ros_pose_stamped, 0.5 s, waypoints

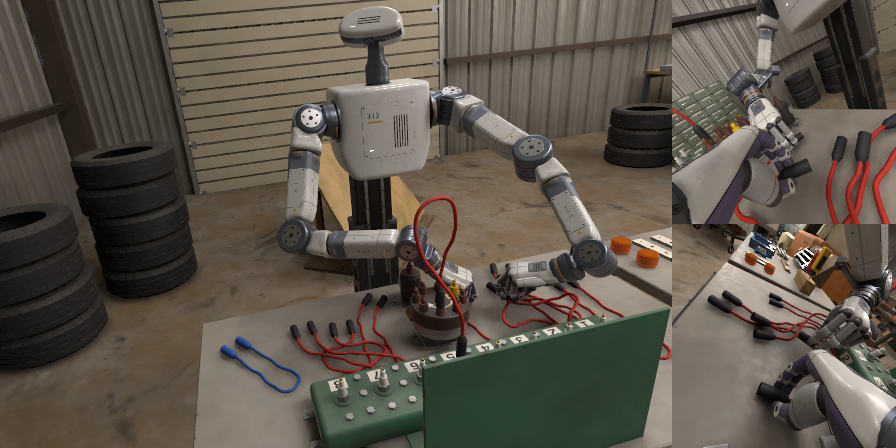R 456 56 16, -9 10 -99, 44 90 5, 13, tips 15 32 125, 24 60 126, 6 60 125, -10 41 59, -21 40 54. L 531 156 53, -35 -20 -91, 46 81 -36, 13, tips 15 -31 125, 24 -59 126, 6 -59 125, -10 -43 56, -22 -42 51. Base. Camera 1391 -435 674, -91 18 -37, 23 97 -9
right_pose: {position: {x: 0.4561, y: 0.0557, z: 0.0156}, orientation: {x: -0.222, y: -0.973, z: -0.038, w: 0.054}}
right_gripper: {position: 0.0127}
right_thumb: {thumb_x: 0.0147, thumb_y: 0.0320, thumb_z: 0.1246}
right_index: {index_x: 0.0240, index_y: 0.0596, index_z: 0.1259}
right_middle: {middle_x: 0.0064, middle_y: 0.0599, middle_z: 0.1255}
right_ring: {ring_x: -0.0097, ring_y: 0.0407, ring_z: 0.0593}
right_little: {little_x: -0.0211, little_y: 0.0395, little_z: 0.0536}
left_pose: {position: {x: 0.5306, y: 0.1563, z: 0.0534}, orientation: {x: -0.267, y: -0.941, z: 0.149, w: 0.144}}
left_gripper: {position: 0.0127}
left_thumb: {thumb_x: 0.0154, thumb_y: -0.0311, thumb_z: 0.1247}
left_index: {index_x: 0.0235, index_y: -0.0587, index_z: 0.1258}
left_middle: {middle_x: 0.0059, middle_y: -0.0590, middle_z: 0.1252}
left_ring: {ring_x: -0.0100, ring_y: -0.0429, ring_z: 0.0559}
left_little: {little_x: -0.0220, little_y: -0.0421, little_z: 0.0510}
base: {forward: 0.0000, left: 0.0000, turn_left: 0.000}

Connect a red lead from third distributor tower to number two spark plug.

right_pose: {position: {x: 0.4458, y: 0.0628, z: 0.0290}, orientation: {x: -0.224, y: -0.974, z: -0.030, w: 0.026}}
right_gripper: {position: 0.0004}
right_thumb: {thumb_x: 0.0186, thumb_y: 0.0590, thumb_z: 0.1136}
right_index: {index_x: 0.0210, index_y: 0.0456, index_z: 0.1209}
right_middle: {middle_x: 0.0058, middle_y: 0.0482, middle_z: 0.1198}
right_ring: {ring_x: -0.0107, ring_y: 0.0427, ring_z: 0.0564}
right_little: {little_x: -0.0211, little_y: 0.0406, little_z: 0.0514}
left_pose: {position: {x: 0.5190, y: 0.1737, z: 0.0695}, orientation: {x: -0.261, y: -0.947, z: 0.149, w: 0.112}}
left_gripper: {position: 0.0000}
left_thumb: {thumb_x: 0.0194, thumb_y: -0.0571, thumb_z: 0.1147}
left_index: {index_x: 0.0205, index_y: -0.0437, index_z: 0.1198}
left_middle: {middle_x: 0.0059, middle_y: -0.0490, middle_z: 0.1201}
left_ring: {ring_x: -0.0102, ring_y: -0.0431, ring_z: 0.0558}
left_little: {little_x: -0.0213, little_y: -0.0413, little_z: 0.0516}
base: {forward: 0.0000, left: -0.0001, turn_left: 0.000}
